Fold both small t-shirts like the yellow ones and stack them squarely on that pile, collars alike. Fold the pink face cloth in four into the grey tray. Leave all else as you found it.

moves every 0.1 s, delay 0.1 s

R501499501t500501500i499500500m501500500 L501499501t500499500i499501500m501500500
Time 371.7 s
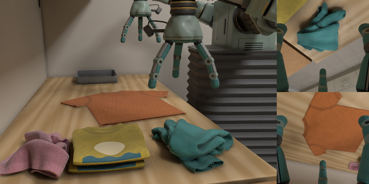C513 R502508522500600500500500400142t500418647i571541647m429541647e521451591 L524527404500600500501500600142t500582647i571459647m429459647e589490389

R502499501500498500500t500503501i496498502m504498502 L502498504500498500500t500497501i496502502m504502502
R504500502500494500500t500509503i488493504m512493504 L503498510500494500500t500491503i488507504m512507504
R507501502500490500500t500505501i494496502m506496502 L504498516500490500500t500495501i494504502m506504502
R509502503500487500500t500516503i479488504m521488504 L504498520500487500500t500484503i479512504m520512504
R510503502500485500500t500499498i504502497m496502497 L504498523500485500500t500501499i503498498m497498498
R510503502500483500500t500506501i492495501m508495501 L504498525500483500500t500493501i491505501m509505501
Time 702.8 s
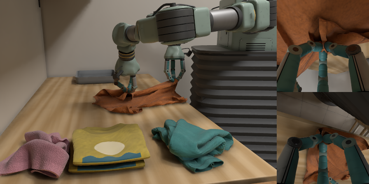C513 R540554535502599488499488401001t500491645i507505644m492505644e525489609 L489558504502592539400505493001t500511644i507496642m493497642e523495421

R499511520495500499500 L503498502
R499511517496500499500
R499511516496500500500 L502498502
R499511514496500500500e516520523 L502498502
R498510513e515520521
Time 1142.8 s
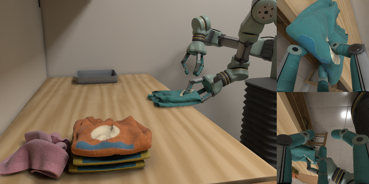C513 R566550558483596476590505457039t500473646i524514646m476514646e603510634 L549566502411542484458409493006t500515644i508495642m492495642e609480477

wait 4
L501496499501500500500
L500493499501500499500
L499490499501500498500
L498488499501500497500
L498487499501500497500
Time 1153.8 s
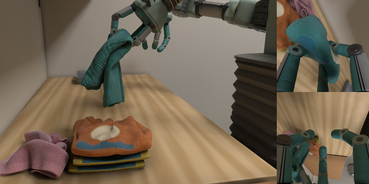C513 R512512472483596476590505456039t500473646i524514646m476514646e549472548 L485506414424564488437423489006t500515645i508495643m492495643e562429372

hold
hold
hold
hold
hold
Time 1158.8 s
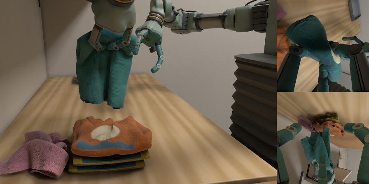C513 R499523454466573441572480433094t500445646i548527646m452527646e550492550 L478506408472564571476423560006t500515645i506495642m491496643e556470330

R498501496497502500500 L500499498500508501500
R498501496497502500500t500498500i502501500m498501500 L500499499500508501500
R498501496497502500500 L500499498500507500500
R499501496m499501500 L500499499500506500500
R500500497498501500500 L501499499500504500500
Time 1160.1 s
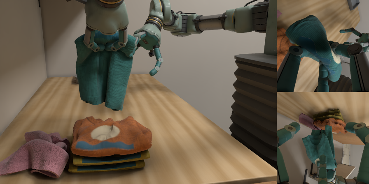C513 R497524452464570438569475432099t500442646i550529646m450529647e550494550 L477506407483564575485423563006t500515645i506495642m491496643e553472335

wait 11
L502502498501501500500
L502504497
L502507496
L502507495502500501500
L502508495
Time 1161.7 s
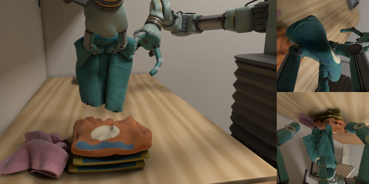C513 R497524452464570438569475432099t500442646i550529646m450529647e550494550 L477508407483564575486423562006t500515645i506495642m491496643e553474335

L502508494502500501500
L502508493502500501500
L502508492502500500500
L503508491503500500500
L503508490503500500500
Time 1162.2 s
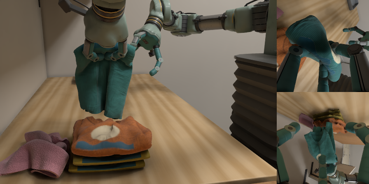C513 R497524452464570438569475432099t500442646i550529646m450529647e550494550 L477512404483561577486421559006t500515645i506495642m491496643e554478332

L504508488503500501500
L505509486503500501500
L505509485504500501500
L505509486504501501500
L505509486504500501500
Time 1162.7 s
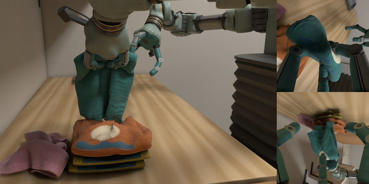C513 R497524451464570438569475432099t500442646i550529646m450529647e550494550 L478516399482557580487418556006t500515645i506495642m491496643e556482328

L504509487503500501500
L504509487
L504509488502500501500
L504508488503500501500
L504508490
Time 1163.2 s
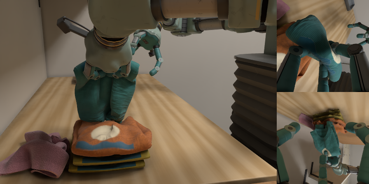C513 R497524451464570438569475432099t500442646i550529646m450529647e550494550 L479521393481553583488415552006t500515645i506495642m491496643e559488324

L503507490502500500500
L503506491502500500500
L503506492
L503505493502500501500
L503504493
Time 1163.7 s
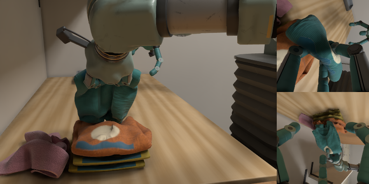C513 R497524451464570438569475432099t500442646i550529646m450529647e550494550 L480524390481551584488414550006t500515645i506495642m491496643e560490323

L503504494
L503502496501501500500
L502501498
hold
hold
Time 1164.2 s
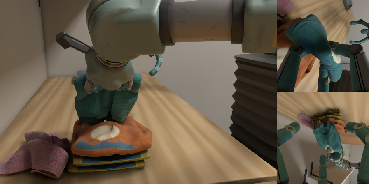C513 R497524451464570438569475432099t500442646i550529646m450529647e550494550 L480525388482550585488413548006t500515645i506495642m491496643e560492322

hold
hold
hold
hold
L502498501
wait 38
L502500498
L502502496501499501500
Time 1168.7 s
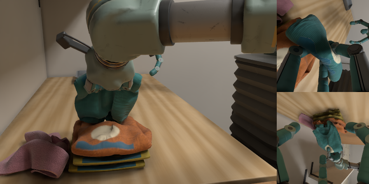C513 R497524451464570438569475432099t500442646i550529646m450529647e550494550 L480525388482550585488413548006t500515645i506495642m491496643e560492322

L503503494
L503504494
L503504493501500500500
L503506493502500500500
L503506493
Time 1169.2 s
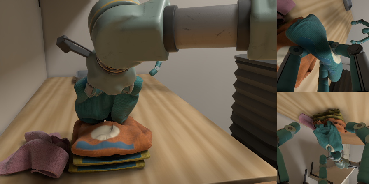C513 R497524451464570438569475432099t500442646i550529646m450529647e550494550 L481527386481549585489413547006t500515645i506495642m491496643e561494321

L504507493502500501500
L504507492
L504509492502500501500
L504509492
L504510492502500500500
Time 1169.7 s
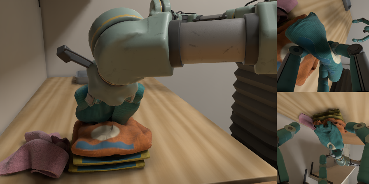C513 R497524451464570438569475432099t500442646i550529646m450529647e550494550 L482531383480546586489411545006t500515645i506495642m491496643e563497319

L503510492502500500500
L503511492503500500500
L503512493
L503511493502500501500
L504511494
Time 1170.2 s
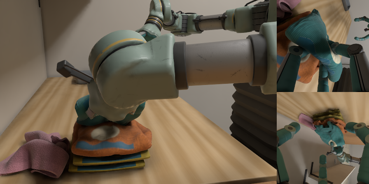C513 R497524451464570438569475432099t500442646i550529646m450529647e550494550 L482536379480543588489410542006t500515645i506495642m491496643e564501319

L504511494502500501500
L503510495
L502510495
L502509497501500500500
L502508497502500500500
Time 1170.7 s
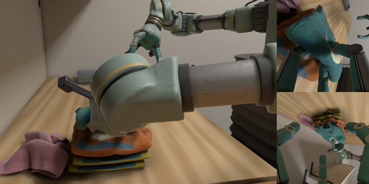C513 R497524451464570438569475432099t500442646i550529646m450529647e550494550 L483541377480541589490409540006t500515645i506495642m491496643e565505319

L503508497
L503507497
L502507498501500501500
L502506498
hold
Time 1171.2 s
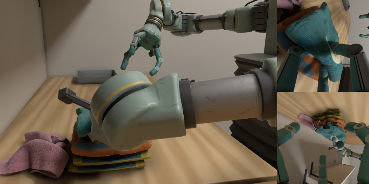C513 R497524451464570438569475432099t500442646i550529646m450529647e550494550 L483544375480540590490408538006t500515645i506495642m491496643e565507320

hold
Lt500480489
hold
hold
hold
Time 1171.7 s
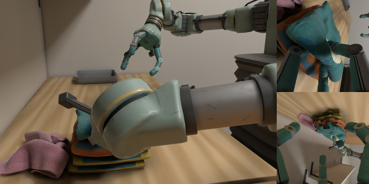C513 R497524451464570438569475432099t500442646i550529646m450529647e550494550 L483546375480539590490408538006t500515645i506495642m491496643e565508320

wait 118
L501499502m523512484
L501499503
L501500504
L501500504i481513485
L501500504
L501500504
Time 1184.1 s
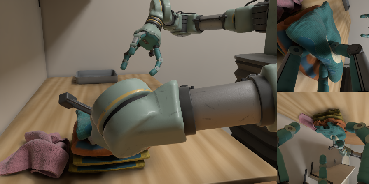C513 R497524451464570438569475432099t500442646i550529646m450529647e550494550 L483546376480539590490408538006t500515645i506495642m491496643e565509320

hold
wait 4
Lt500481489i483512486m521511485
Lt500489495i492506495m512505494
Lt500499500i505498502m499498501
Lt500504501i511495504m493494503
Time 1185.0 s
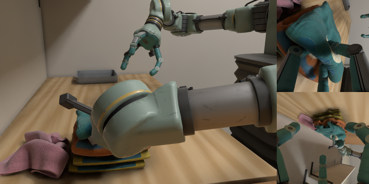C513 R497524451464570438569475432099t500442646i550529646m450529647e550494550 L483547377480539590490408538006t500516645i506495643m490496644e564509321

Lt500504501i512495504m492494503
Lt500504501i511496504m491495503
Lt500504501i508497502m494497501
Lt500502500i503499500m498499500
Li500500499
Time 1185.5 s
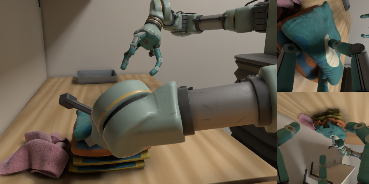C513 R497524451464570438569475432099t500442646i550529646m450529647e550494550 L483547377480539590490408538028t500521647i520489648m481489647e564509321

hold
L502498500t500502500i501500500m498499500
hold
L502497500500500499500t500503500i502498500m497498500
hold
Lm498499500
Lt500501500i501500500
Lt500502500i503499500m498499500
Lt500502500m498499500
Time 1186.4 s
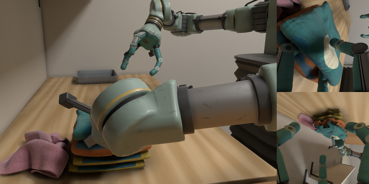C513 R497524451464570438569475432099t500442646i550529646m450529647e550494550 L483546377480539590489408538034t500525647i521487647m479487647e564509321

hold
Li501500500
Lt500502500i502499500m497499500
hold
L501498500t500502500m498499500
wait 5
L502498498
L503498496
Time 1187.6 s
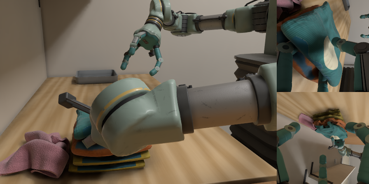C513 R497524451464570438569475432099t500442646i550529646m450529647e550494550 L483546377480539590489408538042t500529647i525485647m475485646e564508321

L503498494
L503498493
L503498492
L503498492
L503499491499500501500
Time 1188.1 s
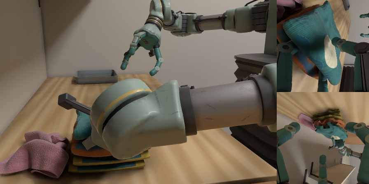C513 R497524451464570438569475432099t500442646i550529646m450529647e550494550 L483546374480539590489408538042t500529647i525485647m475485647e565508320

L504498490
L504498489e499495500
L505498488
L504498488499500500500
L504497488498500500500
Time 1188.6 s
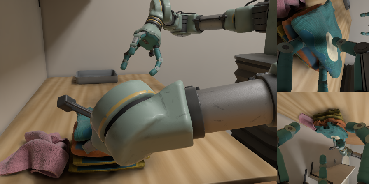C513 R497524451464570438569475432099t500442646i550529646m450529647e550494550 L484546370480540590490408539042t500529647i525485647m475485647e565507319

L504496488
L505496489497501499500
L505497489
L505497490497500499500
L505497490
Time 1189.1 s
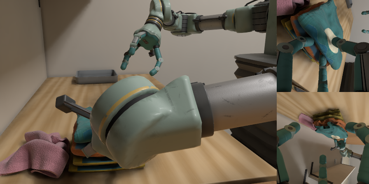C513 R497524451464570438569475432099t500442646i550529646m450529647e550494550 L485545365481543588490410541042t500529647i525485647m475485647e566505318

L504496491498500500500
L504496492498500500500
L504496494
L504497494498500500500
L504497495
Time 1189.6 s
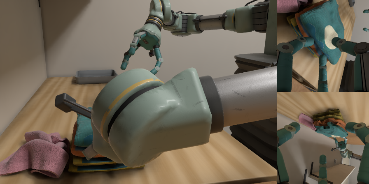C513 R497524451464570438569475432099t500442646i550529646m450529647e550494550 L487544360481545587489411544042t500529647i525485647m475485647e567503316

L503497496
hold
R501499500
hold
hold
L502493500497500499500t500502500i501499500m498499500
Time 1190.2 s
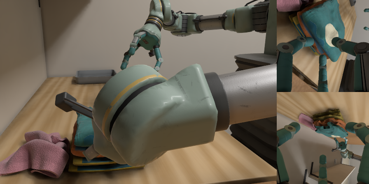C513 R497524451464570438569475432099t500442646i550529646m450529647e550494550 L487544359481546587489411545042t500529647i525485647m475485647e568503315

L502488498495500498500t500504500i503498500m497498500
L502483498492501497500
L502483498491501497500t500503500i503498500m497498500
L502481499490501497500t500503500i503499500m497499500
L502480499490501496500t500503500i503498500m497498500
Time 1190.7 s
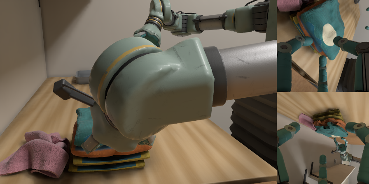C513 R497524451464570438569475432099t500442646i550529646m450529647e550494550 L487540358483553583487415551049t500533647i528483647m472484647e567498314

L502480499489501496500t500504500i504498500m496498500
L501480500488501496500
L501480502487500498500t500506500i505497500m495497500
L500480503485499500500t500503500i503498500m497498500
L500480505484498501500t500507500i507496500m494496500
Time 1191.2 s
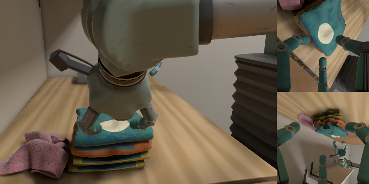C513 R497524451464570438569475432099t500442646i550529646m450529647e550494550 L487533357487567573484426565060t500538647i533481647m467481647e566488315

L499481507484498502500t500503500i503498500m497498500
L498481510484497502500t500508500i507496500m492496500
L497482513484498502500t500503500i503499500m497499500
L496483516484498502500t500509500i508496500m492496500
L495485518484498502500t500503500i503498500m497498500
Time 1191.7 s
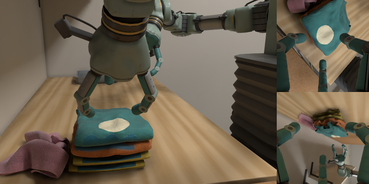C513 R497524451464570438569475432099t500442646i550529646m450529647e550494550 L486526360482581556483442580077t500547647i540477647m460477647e566476316

L495486519485498502500t500508500i508496500m492496500
L495488519486498502500t500503500i503498500m497498500
L495489518487498502500t500508500i507496500m493496500
L494491518488498502500t500504500i503498500m497498500
L494492517489498501500t500506500i506497500m494497500
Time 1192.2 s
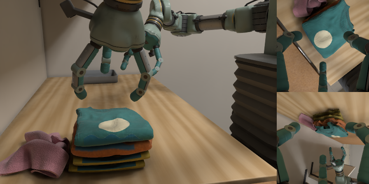C513 R497524451464570438569475432099t500442646i550529646m450529647e550494550 L483521367479591536482460590093t500555647i547473647m453473647e563467322

L495494517490499501500m497498500
L495495516491499501500t500505500i505497500m495497500
L496496515492499501500
L498497511495499501500
hold
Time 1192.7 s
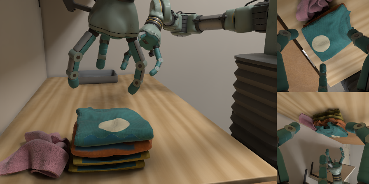C513 R497524451464570438569475432099t500442646i550529646m450529647e550494550 L481519374476595522481473594108t500562647i554469647m446469647e559461330

hold
hold
hold
hold
B500501504
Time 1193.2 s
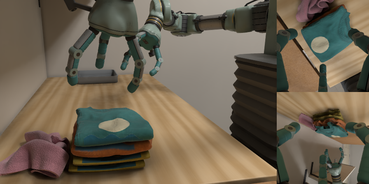C513 R497524451464570438569475432099t500442646i550529646m450529647e550494550 L480519375476595520481475595110t500563647i555469647m445469647e558460332

B501503516
B502507534
B502510550
B502513562
B503515569
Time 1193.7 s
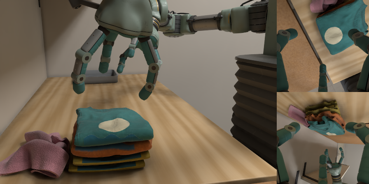C513 R496524434471570434576475440099t500442646i550529646m450529647e540494540 L487519357474595517471475592110t500563647i555469647m445469647e567460323

B503515570
B502513565
L501498502 B502511555
B502508541
L501498502499500500500 B501505523
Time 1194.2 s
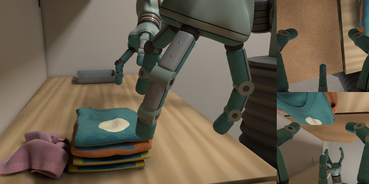C513 R500524396486570430587476458099t500442646i550529646m450529646e519494509 L509519318470595511451475583110t500563647i555469647m445469647e594460304

hold
hold
hold
hold
hold
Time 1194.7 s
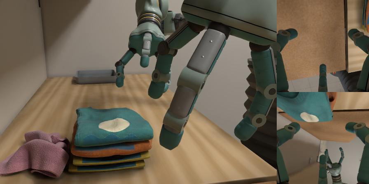C513 R500524392488570429588475460099t500442646i550529646m450529647e516494503 L511519315470595510449475582110t500563647i555469647m445469647e600460301

hold
hold
hold
hold
R497498505501503499500t500501500i499500500m501499500
R493498510502506498500
